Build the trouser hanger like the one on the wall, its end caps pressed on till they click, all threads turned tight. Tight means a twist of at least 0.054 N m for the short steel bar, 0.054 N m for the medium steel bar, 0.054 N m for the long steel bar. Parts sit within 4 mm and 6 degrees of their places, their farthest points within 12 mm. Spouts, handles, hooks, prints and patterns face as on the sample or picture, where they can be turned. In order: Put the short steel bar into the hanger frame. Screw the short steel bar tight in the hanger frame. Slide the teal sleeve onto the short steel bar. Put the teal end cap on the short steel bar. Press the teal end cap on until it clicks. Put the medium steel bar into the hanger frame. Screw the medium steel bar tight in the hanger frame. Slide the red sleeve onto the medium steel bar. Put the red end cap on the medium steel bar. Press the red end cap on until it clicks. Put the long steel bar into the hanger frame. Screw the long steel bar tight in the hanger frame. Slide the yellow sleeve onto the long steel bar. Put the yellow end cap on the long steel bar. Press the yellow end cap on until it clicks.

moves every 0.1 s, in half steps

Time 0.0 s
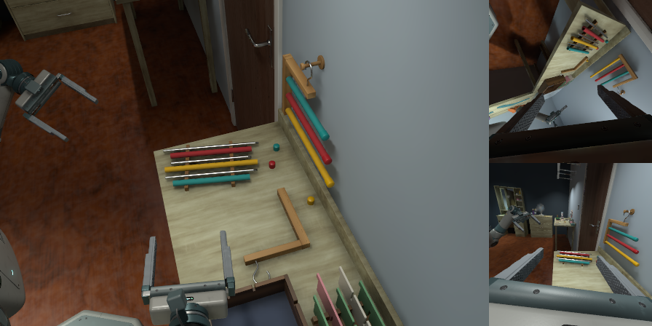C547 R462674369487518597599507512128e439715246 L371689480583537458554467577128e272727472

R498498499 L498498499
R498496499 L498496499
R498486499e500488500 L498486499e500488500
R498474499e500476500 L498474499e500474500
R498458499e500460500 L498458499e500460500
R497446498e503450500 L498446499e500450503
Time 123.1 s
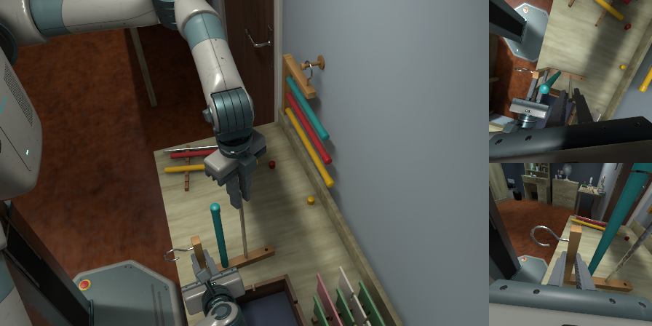C547 R459726389467545583593500537019e411685286 L488684398499600500564500577019e456600476

L497496501500360500500
L496498501501360498500
L497498501501360498500
L497498501500358500500
L497498501498358499500
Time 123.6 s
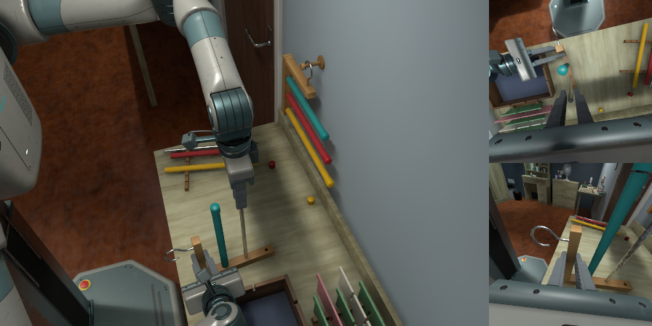C547 R459726389467545583593500537019e411685286 L488683398500600500468500595019e456598475

L499498504500358500500
L497498503501360498500
L497498501500362500500
L498498499500378500500
L497498501500400500500
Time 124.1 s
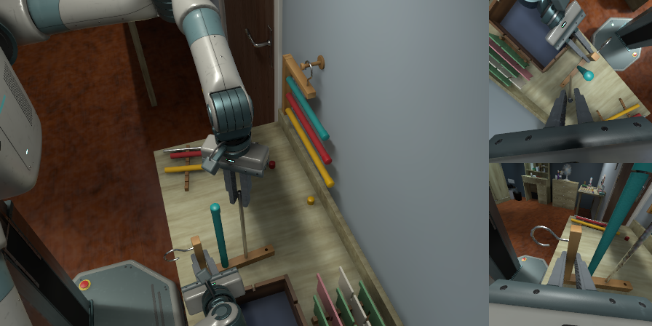C547 R459726389467545583593500537019e411685286 L488683398500600500403500524019e456596475

L497498501500436500500
L497498503
L497498501500488500500
hold
hold
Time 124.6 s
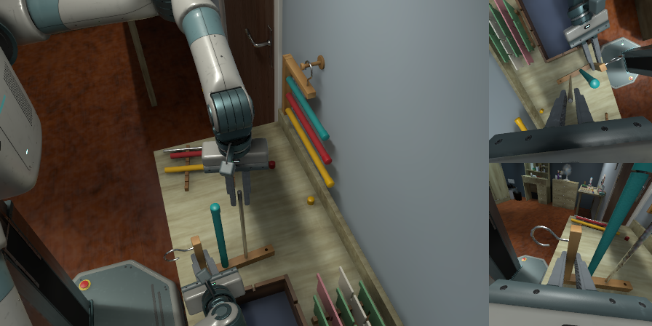C547 R459726389467545583593500537019e411685286 L488683398500600500400500495019e456595474

hold
L497498503500500500481
hold
hold
L497498501
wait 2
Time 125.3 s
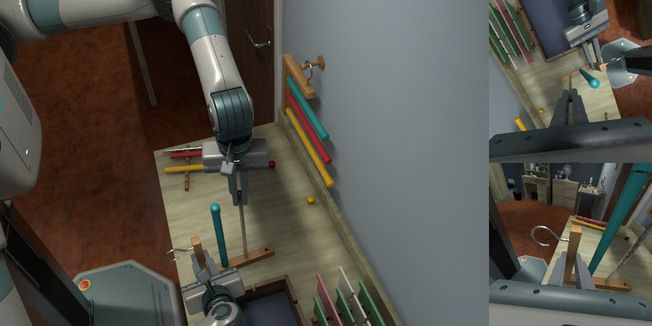C547 R459726389467545583593500537019e411685286 L488683398500600500400500495009e456595474

hold
hold
L497498501498516499500
L497498501498540499500
L497498501498574499500
L497498501500604500500
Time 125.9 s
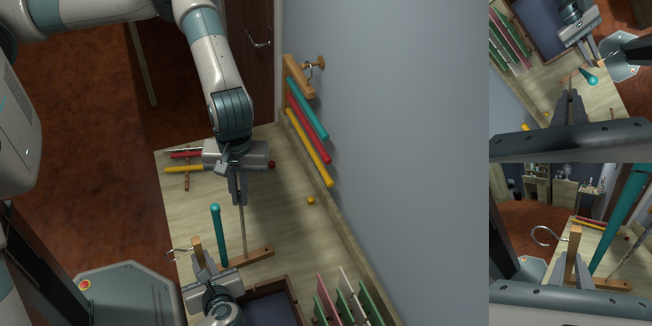C547 R459726389467545583593500537019e411685286 L488683398500600500401500515009e456596475

L497498501500624500500
L497498501498634499500
L497498501498638499500
L497498501498640499500
L497498501500640500500
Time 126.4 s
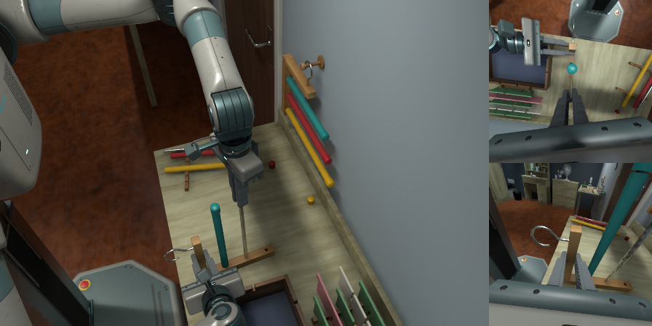C547 R459726389467545583593500537019e411685286 L488684398499600500454500589009e456599475

L497498501500638500500
L497498501500638500500
L497498501500638500500
L497498501500640500500
L497498501500640500500
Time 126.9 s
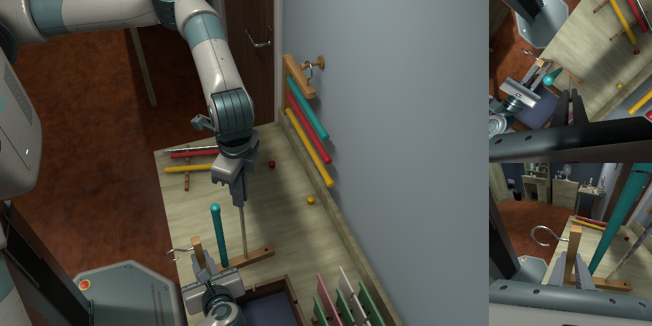C547 R459726389467545583593500537019e411685286 L488684398499600500550500586009e456601475

L497498501500638500500
L497498501500638500500
L497498501500638500500
L497498501500640500500
L497498501500640500500
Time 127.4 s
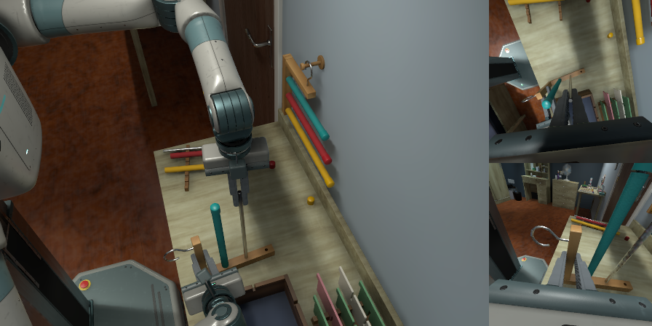C547 R459726389467545583593500537019e411685286 L488684398500600501600500504009e456603476

L497498503500640500500
L497498503500638500500
L497498501500638500500
L497498501500638500500
L497498501500640500500
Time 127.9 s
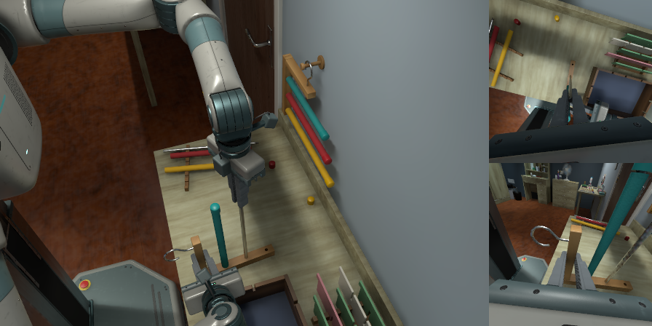C547 R459726389467545583593500537019e411685286 L488684398500600500557500418009e456604476

L497498501500640500500
L497498501500640500500
L497498501500630500500
L497498501500612500500
L497498501500586500500
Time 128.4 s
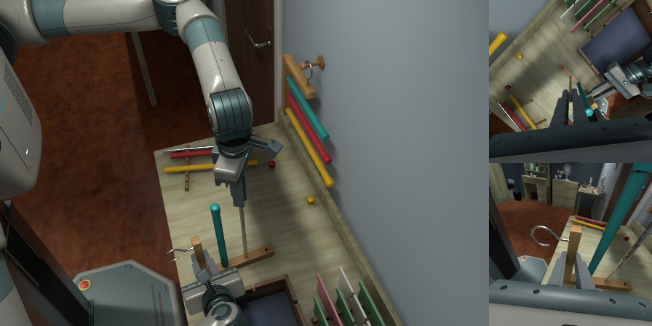C547 R459726389467545583593500537019e411685286 L488684398500600500466500406009e456605476

L497498501500556500500
L497498501500532500500
hold
hold
hold
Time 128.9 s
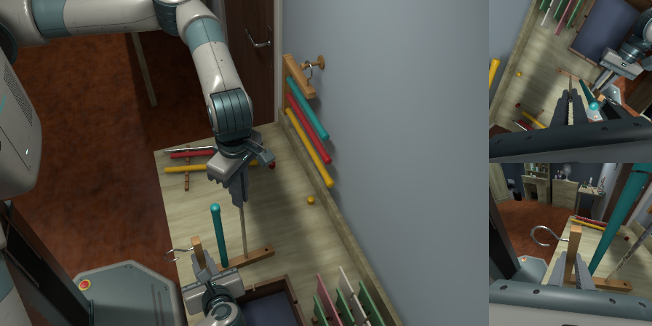C547 R459726389467545583593500537019e411685286 L488684398500600500443500418009e456605476

hold
L497498501500500500516
hold
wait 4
L497492503
L497482503
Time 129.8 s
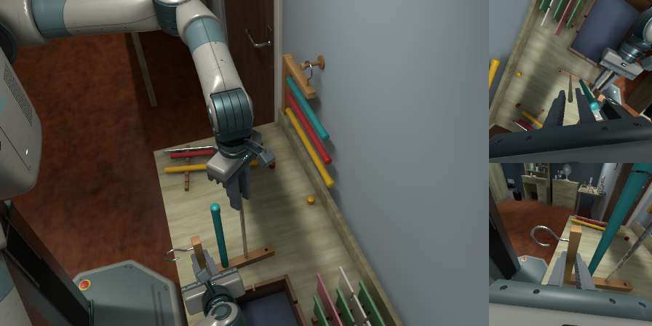C547 R459726389467545583593500537019e411685286 L488684398500600500443500418025e456605476

L497462501500498500500
L497446503500496500500
L496428507499494497500
L492420516499494497500
L488428534499490496500
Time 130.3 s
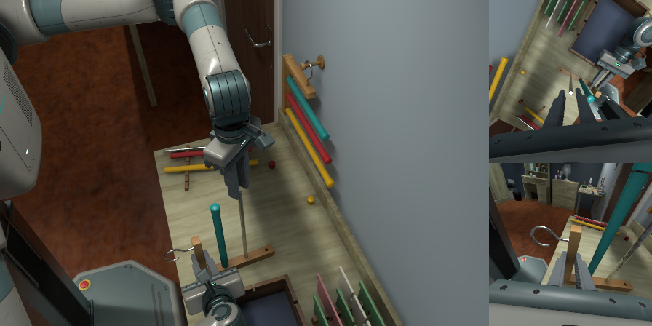C547 R459726389467544583593500537019e411685286 L487673399501600500445500416025e456598478

L481446550499488496500e488456553
L474476571498486493500e485472575
L470508589497484490500
L465538602497482490500
L461560607496480492500
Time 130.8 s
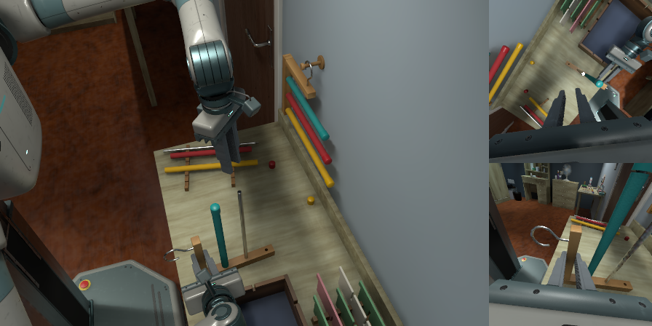C547 R459726389467545583593500537019e411685286 L483669413507600499454502411025e452593495

L461576607498480493500
L462582605498482493500
L460586605498482493500
L462584605499482491500
L461586607499480491500
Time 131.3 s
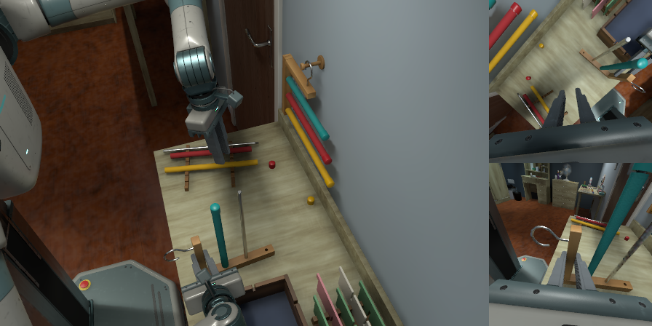C547 R459726389467545583593500537019e411685286 L476684433512599498466503406025e444603517

L461586607499480491500
L461586607496480492500
L460586605496482492500
L461584607498482493500
L462584605499482491500
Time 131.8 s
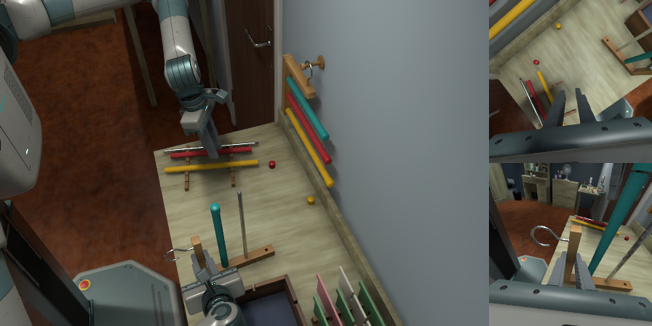C547 R459726389467545583593500537019e411685286 L468704458519598499481502402025e431615537

L461584607499480491500
L462586605499480491500e414548572
L461586607499480491500
L462586605499482491500
L463582604497482490500
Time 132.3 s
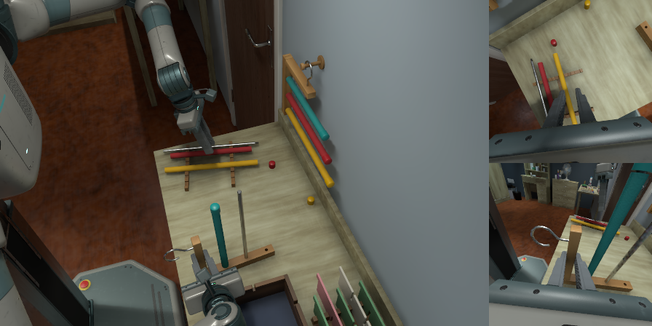C547 R459726389467545583593500537019e411685286 L461722480525597501495502400025e412626552

L465578598497482490500
L469568586498484493500
L474556571500488494500
L481540550499492496500
L487526533
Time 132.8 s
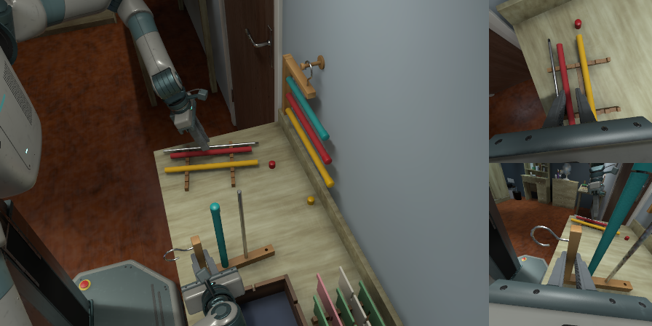C547 R459726389467545583593500537019e411685286 L455737497530596502506500400025e396633560

L494512517501496498500
hold
L497500501
L498500499500500500500
hold
hold
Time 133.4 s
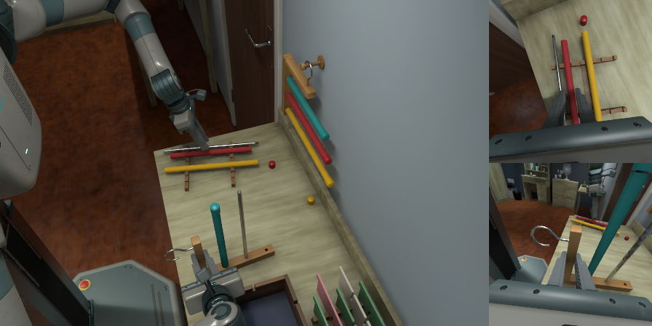C547 R459726389467545583593500537019e411685286 L454738500530595503507500400025e394634561

L502508501
L508518501
L513530500
L515538501
L515542501
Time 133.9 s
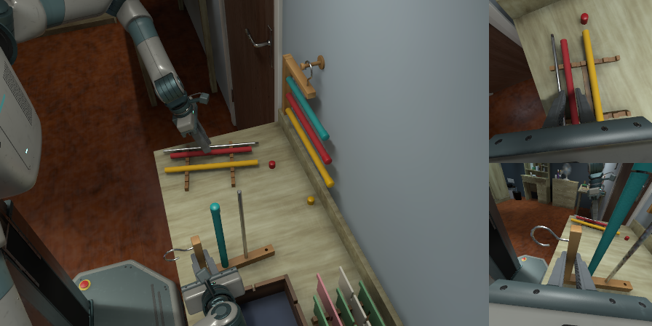C547 R459726389467545583593500537019e411685286 L456742500530595502507500400025e395636560

L512542502
L511534499e515516486
L506524500e512510489
L502514501e508504494
hold
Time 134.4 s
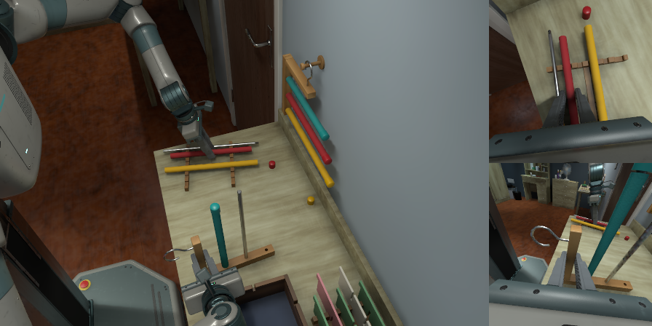C547 R459726389467545583593500537019e411685286 L458750500530595502507500400025e398639557

hold
L500498500500500500475
hold
hold
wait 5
L499498497
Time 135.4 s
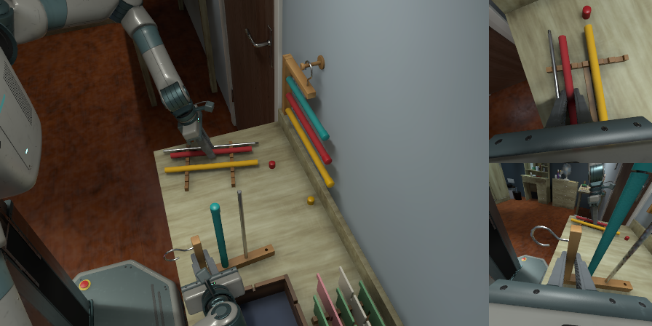C547 R459726389467545583593500537019e411685286 L458750500530595502507500400018e398639557

hold
hold
hold
L498492499
L498482499
L501464492497496501500
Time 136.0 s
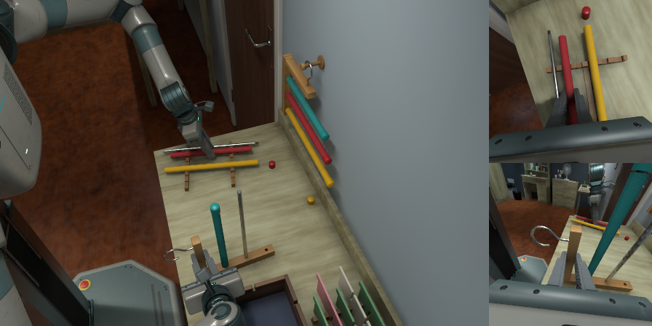C547 R459726389467545583593500537019e411685286 L458749500530595502507500400018e398639557

L502446482494494506500
L508430463488488511500
L511420449482482517500
L513414431476478521500
L516412421473474525500
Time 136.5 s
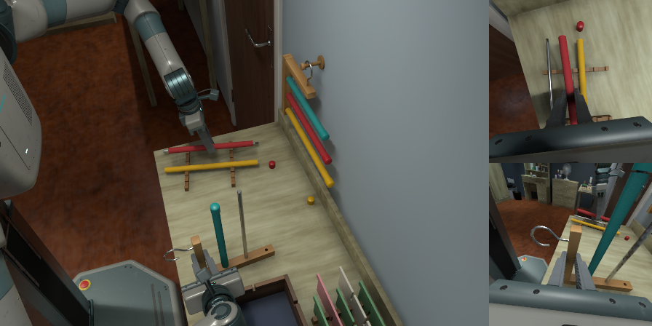C547 R459726389467545583593500537019e411685286 L460736492522597496517492402018e402632557

L516412415470472526500
L517412413469472528500e548464478
L518412411469472528500e546466477
L519410412469472528500e544468477
L519410412470472526500
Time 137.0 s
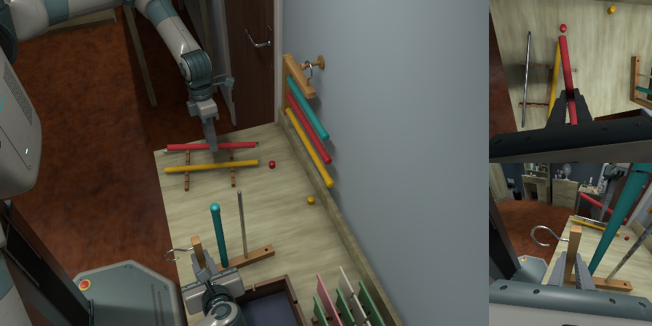C547 R459726389467545583593500537019e411685286 L464717474506597478539477411018e411624553

L519408412468472525500
L519408412468472525500
L519408413468472527500
L519408412469474528500
L521408412470472526500
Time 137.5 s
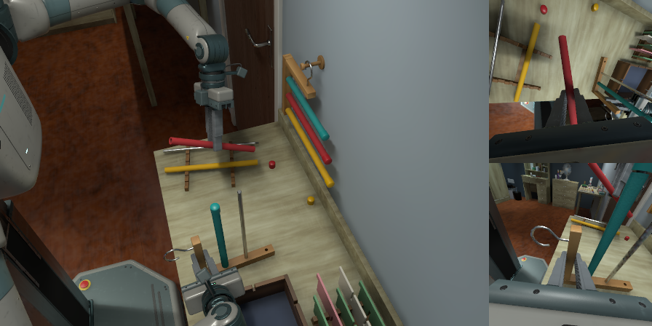C547 R459726389467545583593500537019e411685286 L469698455494590457561469427018e418622548

L521408412470472526500
L521408414468472525500e527494475
L521406412468472525500
L523404413468472525500
L523404413470472526500
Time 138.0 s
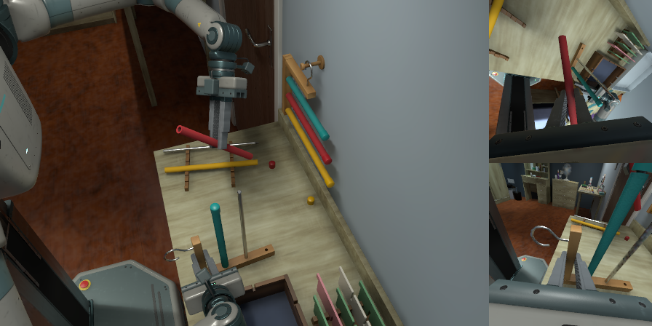C547 R459726389467545583593500537019e411685286 L474679437489577437580469449018e424620543

L523404415470472526500
L523406415468472525500
L525406415468472527500
L525404415468472527500
L526402416468472525500e524498472
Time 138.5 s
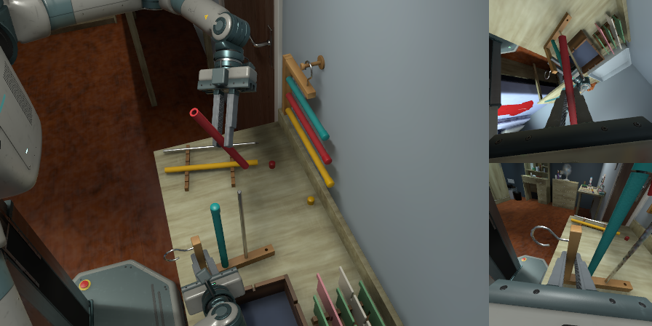C547 R459726389467545583593500537019e411685286 L479659419490559420593478472018e430621537

L526402416470470526500e524496472
L526404416470470526500e525496470
L525406420470472526500e523502470
L525414426471474524500e523498470
L521432439475478519500
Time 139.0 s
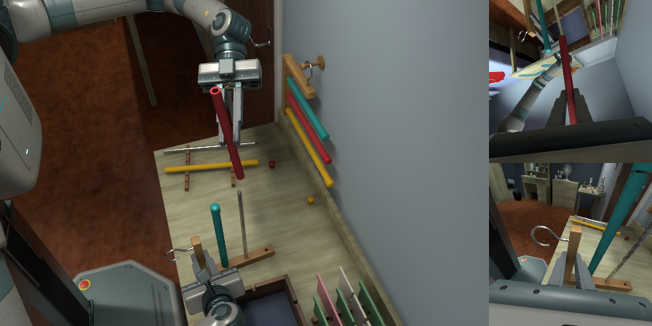C547 R459726389467545583593500537019e411685286 L486640401499540408600493496018e435620531

L516452453480484514500
L508478471489490509500
L503494486494494504500
L499504496
L497506501
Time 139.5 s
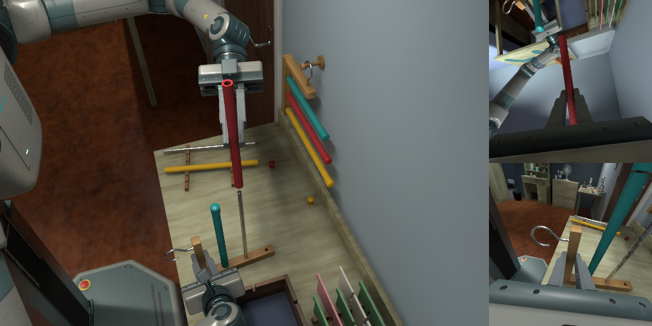C547 R459726389467545583593500537019e411685286 L488635395504532405600500504018e437620528

hold
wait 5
L495498503
hold
hold
L497498503
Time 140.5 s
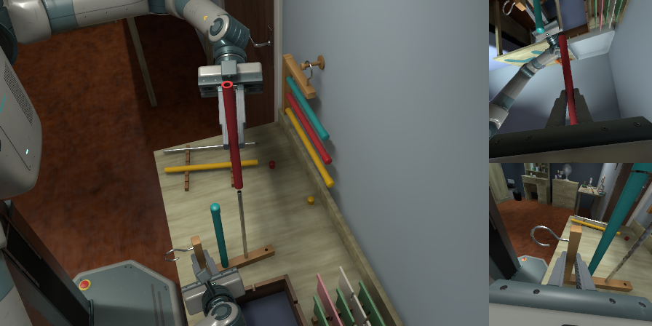C547 R459726389467545583593500537019e411685286 L488636395504532405600500504018e436620528

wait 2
L497504501
L497510501
L496516501
L496520501498500499500
L497520501
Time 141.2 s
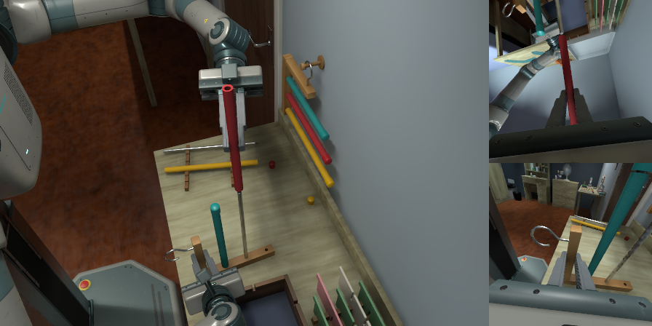C547 R459726389467545583593500537019e411685286 L488638395504532405600500504018e436622528

L497518501
L497514501
L497512501
L497512503
L497510503
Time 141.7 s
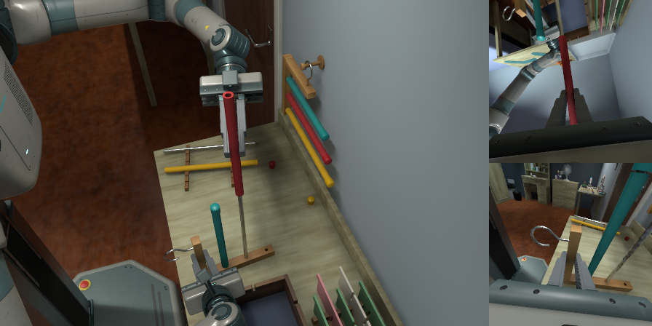C547 R459726389467545583593500537019e411685286 L488642395504531405600499504018e436625528

hold
L497502501
hold
hold
hold
L497504501
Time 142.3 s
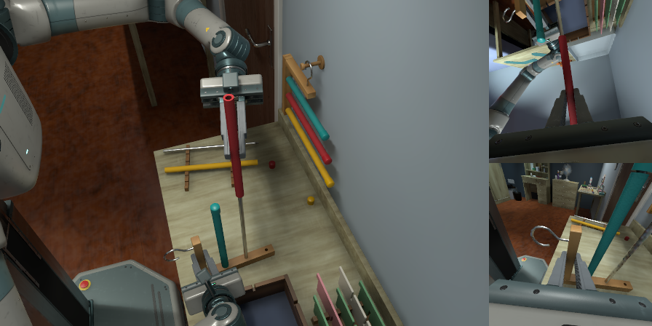C547 R459726389467545583593500537019e411685286 L488643395504531405600499504018e435626528

L497514501
L495538503
L495562503
L497590503
L497610503
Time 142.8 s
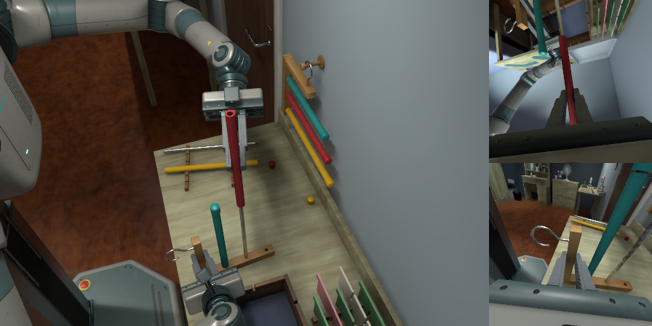C547 R459726389467545583593500537019e411685286 L488654395504531405600500504018e434633527

L497622503
L497626503e477582480
L495628503
L495628503
L495628503
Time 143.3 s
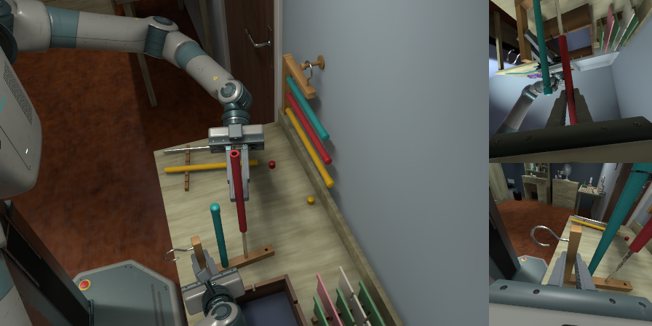C547 R459726389467545583593500537019e411685286 L488681396504531405600500504018e429651523

L496626501
L496626501
L497622503
L497606503
L497586503
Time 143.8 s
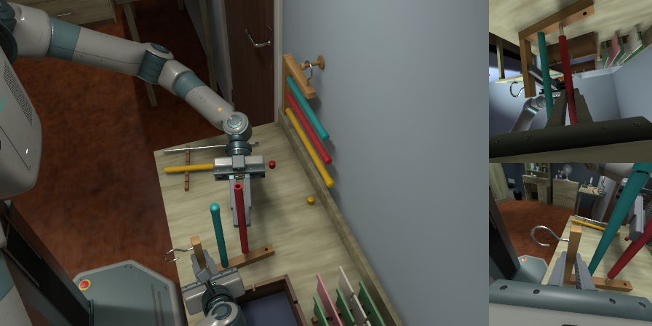C547 R459726389467545583593500537019e411685286 L488706396504531405600500504018e423667515

L497556501
L496532501502500501516
L497514501
hold
L499498502501500498500
hold
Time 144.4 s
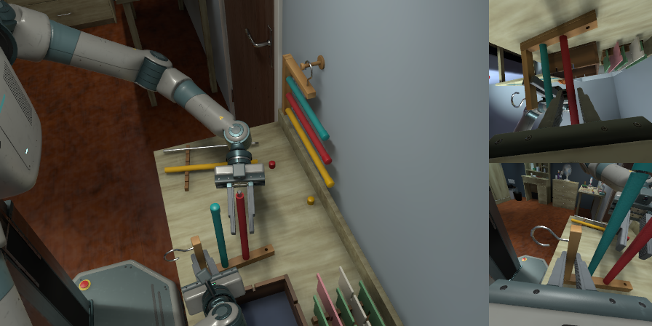C547 R459726389467545583593500537019e411685286 L488713396504531405600500504034e421671512

hold
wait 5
L499494508
L498492518
L497490533503502499500
L497488547503504497503e500480532
